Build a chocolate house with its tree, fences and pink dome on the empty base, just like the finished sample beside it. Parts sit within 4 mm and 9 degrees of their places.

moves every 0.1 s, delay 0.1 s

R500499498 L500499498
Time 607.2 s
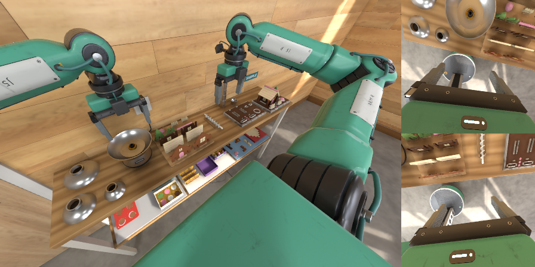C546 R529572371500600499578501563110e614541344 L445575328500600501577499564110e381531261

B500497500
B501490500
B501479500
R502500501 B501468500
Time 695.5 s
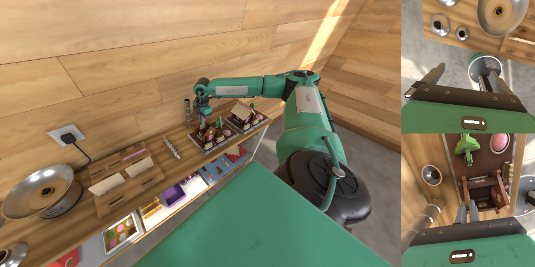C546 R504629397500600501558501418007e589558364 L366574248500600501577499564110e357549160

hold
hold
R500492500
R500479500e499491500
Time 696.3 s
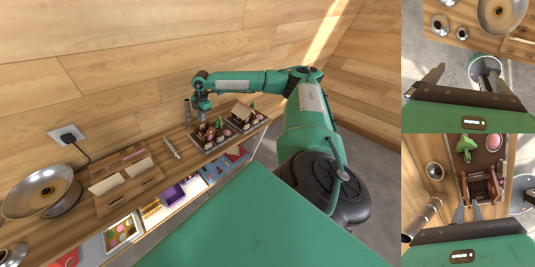C546 R500617393500600501558501418019e587553365 L366574248500600501577500564110e357549160

R460499463
R459504462499499500500e464496512
R459505461
R459505461
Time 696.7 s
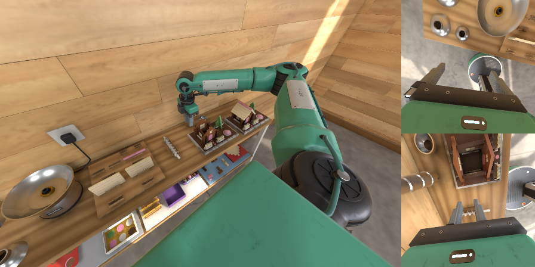C546 R483616378500600500558500419027e572551370 L366574248500600500577500564110e357549160

R459506461
R459506462
R459506462e450501505
R460506462499499500500e451500503
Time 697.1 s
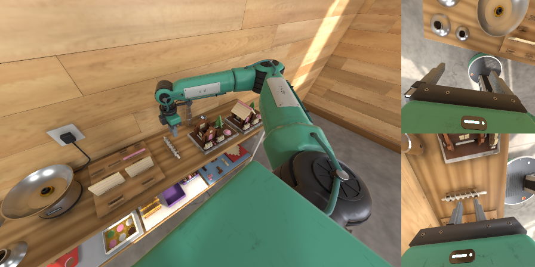C546 R467618364501600500558500419027e558552372 L366574248500600501577500564110e357549160

R460506462e450500500
R460506462
R460506462
R460506463
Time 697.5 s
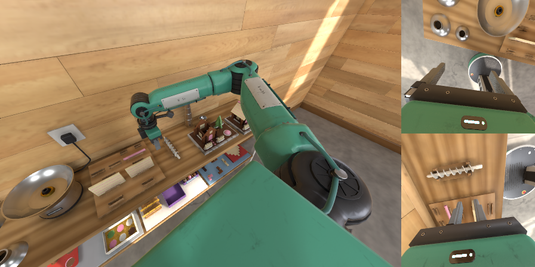C546 R447622346501600500559499419027e531553372 L366574248500600501577499564110e357549160

R465508467500499501500
R474510475
R486508485
R495503494
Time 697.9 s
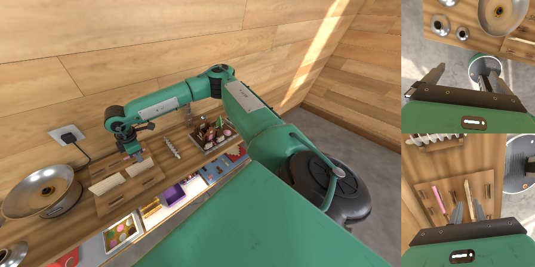C545 R434626334501600500560499420027e519555369 L367574248500600501577499564110e357549160

hold
hold
hold
hold
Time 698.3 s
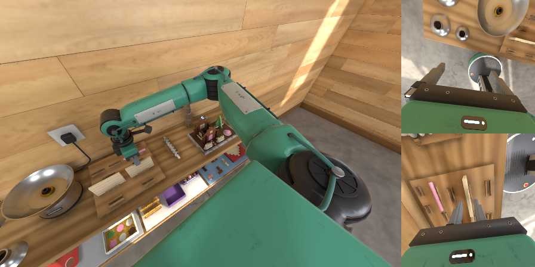C546 R432627333501600500560500420027e516556368 L367574248500600501577499564110e357549160

hold
R502500501
hold
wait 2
R502506500
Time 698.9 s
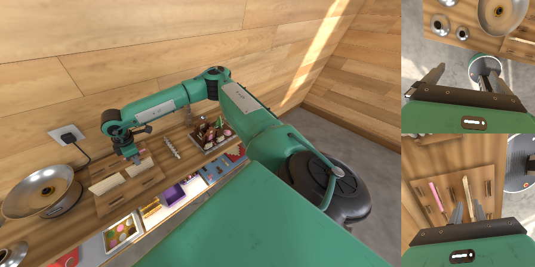C546 R432627333501600500560500420027e517556368 L367574248500600501577499564110e357549160

R502512500
R502514500
R502512500
R502507500
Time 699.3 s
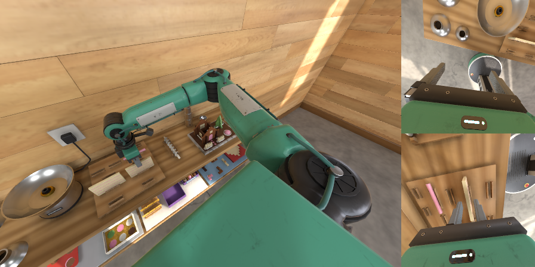C546 R433632333501600500560500420027e517559368 L367574248500600501577499564110e357549160

hold
hold
R502499500500500500479
hold
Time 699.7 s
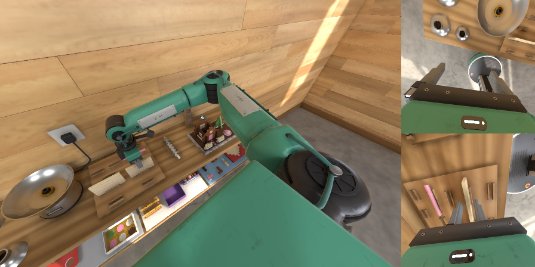C545 R433633333501600500560500420027e517559368 L367574248500600501577499564110e357549160

R501499500
hold
R502492500500499500500
R504480502500498501500
